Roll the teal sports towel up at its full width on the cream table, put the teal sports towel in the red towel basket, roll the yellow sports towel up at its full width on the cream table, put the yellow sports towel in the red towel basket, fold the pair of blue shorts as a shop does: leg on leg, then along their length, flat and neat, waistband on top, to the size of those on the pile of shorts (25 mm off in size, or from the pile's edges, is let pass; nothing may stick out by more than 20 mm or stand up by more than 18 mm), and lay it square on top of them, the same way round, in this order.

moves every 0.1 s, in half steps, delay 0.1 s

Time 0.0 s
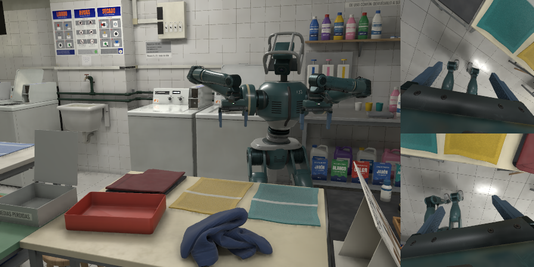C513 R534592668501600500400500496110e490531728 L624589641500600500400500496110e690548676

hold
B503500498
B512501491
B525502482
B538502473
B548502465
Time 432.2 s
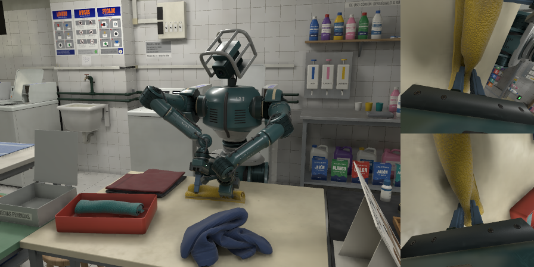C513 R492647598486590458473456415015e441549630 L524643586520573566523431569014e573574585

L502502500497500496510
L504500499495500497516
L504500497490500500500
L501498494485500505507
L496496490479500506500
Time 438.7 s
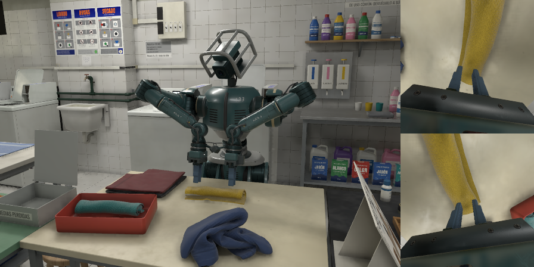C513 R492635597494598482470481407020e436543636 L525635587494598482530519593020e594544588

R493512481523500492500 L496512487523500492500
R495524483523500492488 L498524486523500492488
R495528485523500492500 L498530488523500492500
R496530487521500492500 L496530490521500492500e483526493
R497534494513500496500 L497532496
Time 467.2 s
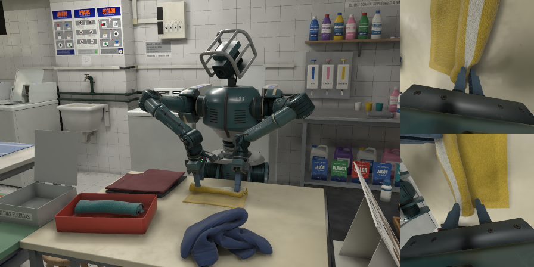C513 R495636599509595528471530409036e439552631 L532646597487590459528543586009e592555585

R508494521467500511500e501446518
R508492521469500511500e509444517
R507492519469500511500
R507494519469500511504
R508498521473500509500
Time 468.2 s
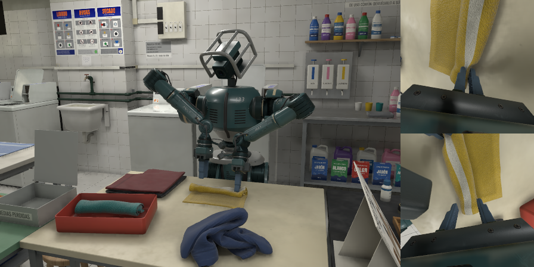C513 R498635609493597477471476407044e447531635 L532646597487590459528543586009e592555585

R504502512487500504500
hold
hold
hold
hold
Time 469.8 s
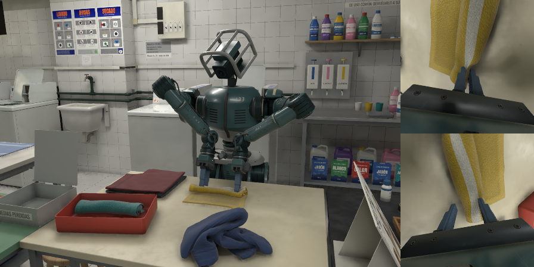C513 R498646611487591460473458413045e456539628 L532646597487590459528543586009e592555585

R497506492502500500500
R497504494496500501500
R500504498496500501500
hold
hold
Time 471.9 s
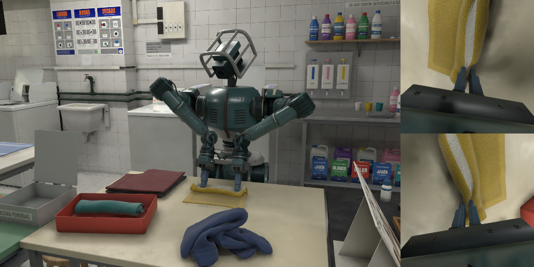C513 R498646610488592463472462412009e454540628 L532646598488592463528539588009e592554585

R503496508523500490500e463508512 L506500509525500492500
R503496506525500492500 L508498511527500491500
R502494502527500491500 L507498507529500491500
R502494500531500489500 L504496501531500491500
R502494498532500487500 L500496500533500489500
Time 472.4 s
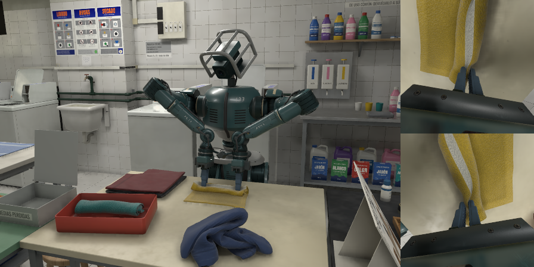C513 R499645611495599484470484406009e446541631 L533645600495599484530516594009e596551586

R500494498533500489500 L500496500535500488500
R500494498533498489500 L502496500535500490500
R500494500533498489500 L502494498533500490500
R500494498531500489500e488530498 L499494496529500491500
R499496494527500489500 L497496494527500491500
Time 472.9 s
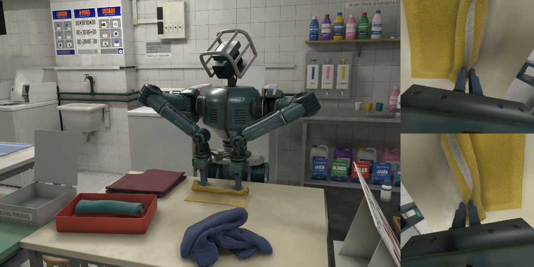C513 R499643610504599513470514406009e439548632 L533643599504599514530486594008e598554586

R497498492525500492500 L499498492525500492500
R497498492525500492500 L499498492525500492500
R496496490525500492500 L499498492525500492500e479516495
R496496490523500492500 L497496492525500492500
R494496487523500492500 L496498488523500492500
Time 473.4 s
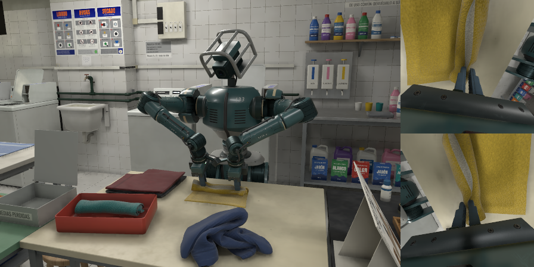C513 R499642608512593535472537411008e438556631 L532642597511593536528463588008e595559585

R493498483523500492500 L495498485523500492500
R492498479523500492500 L495498483523500492500
R492500477523500492500 L495500481523500492500
R491504471525500492500e537534480 L494504475523500492500
R488508465525500492500 L493508469525500492500
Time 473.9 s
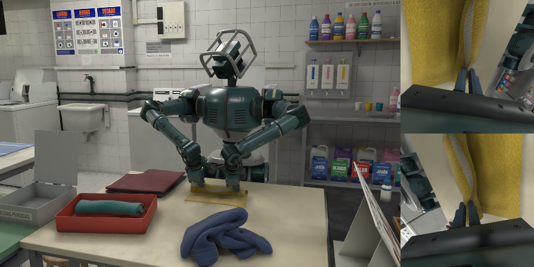C513 R497641603518582554475557421008e441564627 L531642593517582554525443578008e588565584

R489512471517500495500 L493510473519500493500
R493512481508500499500 L495512483510500496500
R494512487504500499500 L496510488504500499500
R496510487504500499500 L498510490502500500500
R496508490 L499508492
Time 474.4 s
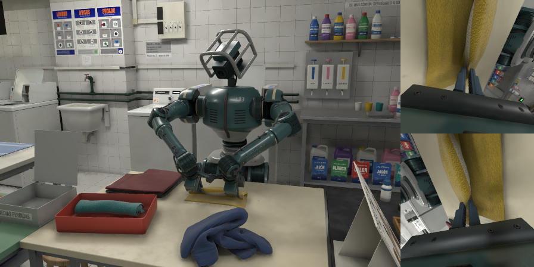C513 R495644597521574563478567429008e450572624 L529644587520574564523433571008e580573584

L499504496
hold
L500502500500500500500
hold
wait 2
L499498494498502498510
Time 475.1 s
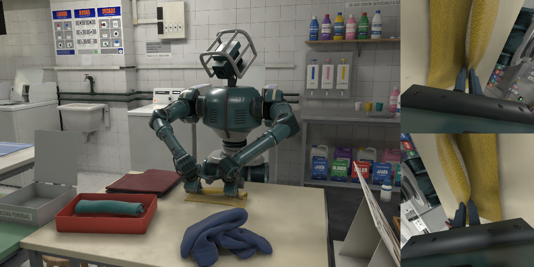C513 R495644596521574564478567429008e451574623 L529644587520574564522433570008e579574584

L498496490498502498514
L498494488494500501500
L498492488490500504505
L496488488485500505500e512470498
L496488488481500505503
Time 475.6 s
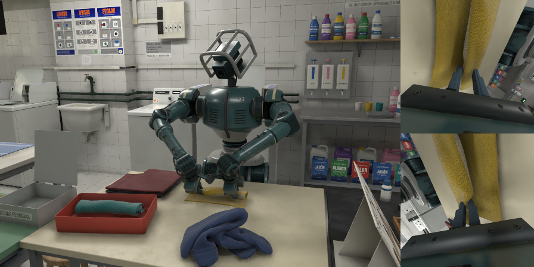C513 R495644596521574564478567429008e451574623 L528643584519578559524438575025e579571584

L496488487477500508500
L496488487477500508503
L497484492477500508500
L496484499477500508500
L498484500475500508500
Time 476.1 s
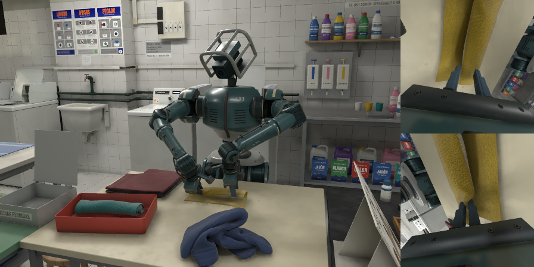C513 R495644596521574564478567429008e451574623 L528639582514589543527454585031e584564584

L498482502475500508505e525462504
L498482502477500508500e523460506
L498484502477500508500
L501488508475500506500
L503492516471500509504
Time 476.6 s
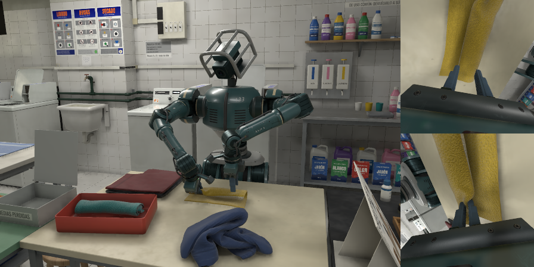C513 R495644596521574564478567429008e451574623 L527635582508597522530476593036e591555585

L503496520471500509500
L503496520471500509500
L503494520471500509500
L504494522471500509504e506466511
L504496522475500508500e500470510
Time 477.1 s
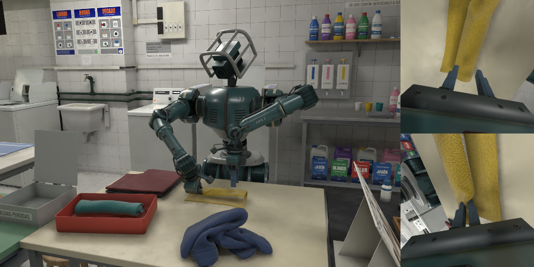C513 R495644596521574564478567429008e451574623 L528634587499600496530504595044e596547588

L503502520477500508500
L503504520477500508500
L503504520477500508504
L503504520477500506500
L505502517479500506500
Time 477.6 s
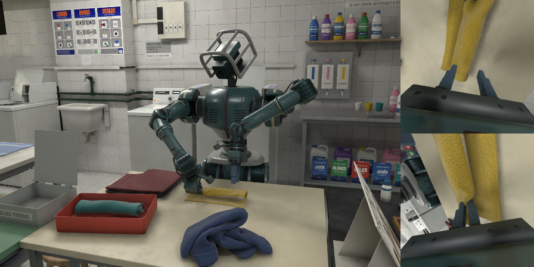C513 R495644596521574564478567429008e451574623 L529634593492596475529527592048e595542589

L502500512
L501500504
L500502500500500500500
hold
L500500500
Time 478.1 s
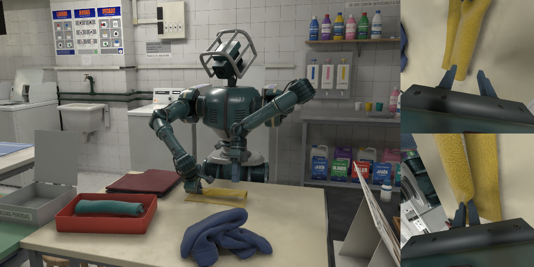C513 R495644596521574564478567429008e451574623 L530635595490594467529534589048e593541589

L500502498498500500503
L496514490494500503500
L495528485490500504500
L493534481487500504500
L493534483487500504500
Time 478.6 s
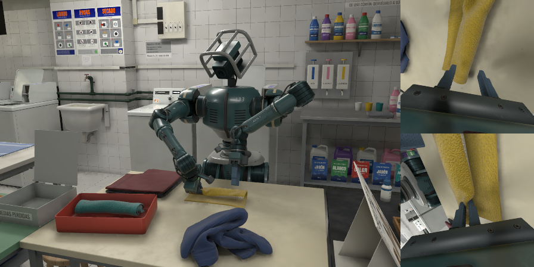C513 R495644596521574564478567429008e451574623 L529638592488592463528539588051e592544588

L496528488e500538488
L499522496e509536490
L502518498502500500500e507526495
L500516500504500499484
L497512496506500499500
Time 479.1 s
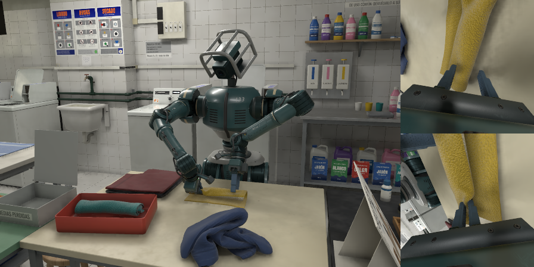C513 R495644596521574564478567429008e451574623 L528645590487590459527543586051e591552586

L497510494506500499473
L499508494502500500500
L499506496496500501478
L502504500
L502502502498500500491
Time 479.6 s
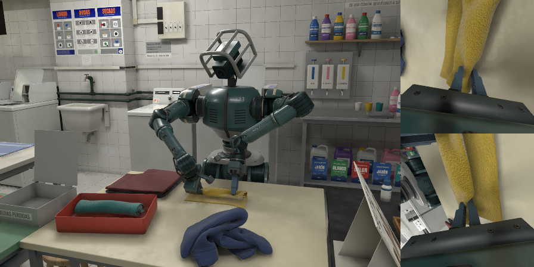C513 R495644596521574564478567429008e451574623 L527646589487591460527542586017e591553585

L502502502500500500492
L502504502500500500492
L502504502502500498493
L502504502502500498493
L502504502
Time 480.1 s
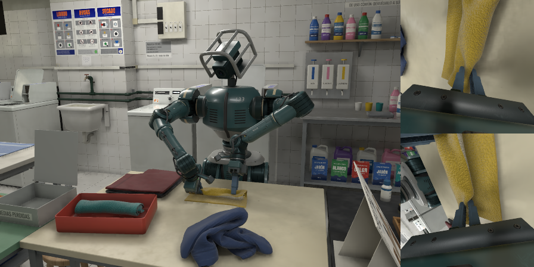C513 R495644596521574564478567429008e451574623 L528646589487590459528543586014e591553585

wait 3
R499500496500500500510
R497498492500500500514
R496496490496500501500
R496492488492500503503
R496490488485500507500
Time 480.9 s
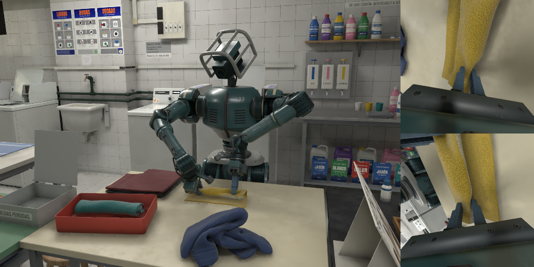C513 R494644595520575563477566428025e451573623 L528646589487590459528543586013e591553585

R498488488481500507503
R496486487477500508500
R496486487477500508500
R499486492477500508500
R500484498477500508505e478454514
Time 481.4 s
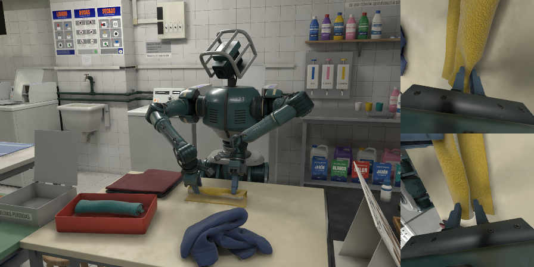C513 R493641592515587548474550417028e446564625 L528646589487590459528543586013e591553585

R500484502477500508500e478452516
R500482500475500508503e480456515
R500484500475500508500e481460517
R500484500477500508500e487458516
R501488508475500508500
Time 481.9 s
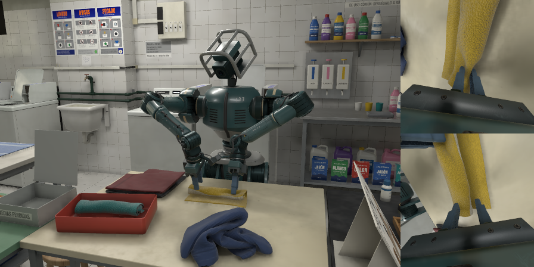C513 R493637592509595529471530409036e442555629 L528646589487590459528543586013e591553585

R505492515473500509504
R507496519471500511500
R507496519471500511500
R505494519471500511500
R505494519471500509504
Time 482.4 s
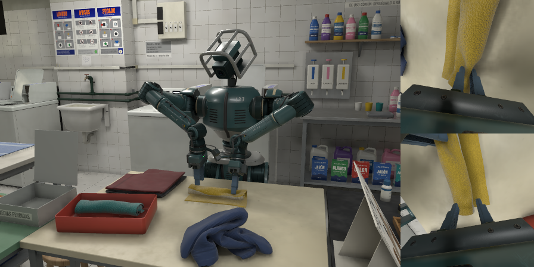C513 R494635596501600505470505405040e440544633 L528646589487590459528543586013e591553585

R507498519475500508500
R507502517477500508500
R505504517479500508500
R505504517477500508504e508492499
R505504515477502508500e510498496
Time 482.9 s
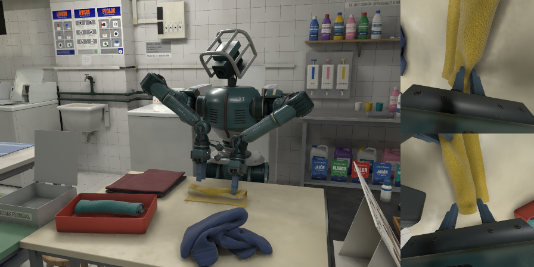C513 R496634601494598482471481406044e443535635 L528646589487590459528543586013e591553585

R505504515479502508500
R502502510487500506500
hold
hold
R502514500494502501500
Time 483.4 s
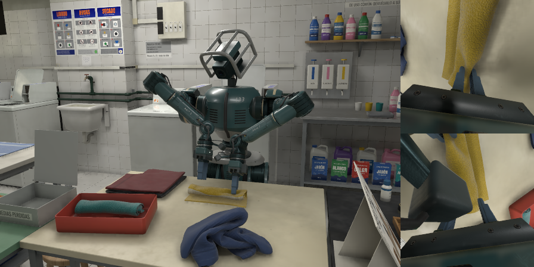C513 R496635604490594467472466410048e446534634 L528646590487590459528543586013e591553586

R502530500488502504504
R500538500487500504500
R498534500488500504500
R500528500
R500522500
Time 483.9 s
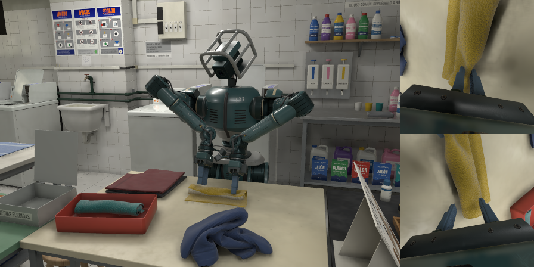C513 R497641604487591460472458414052e449539630 L528646590487590459528543586013e591553586

R500518498
R500516500502500500483e489522496
R499514496506500499500e481528497
R497512494508500497474e478522502
R497508492502500500500e488512500
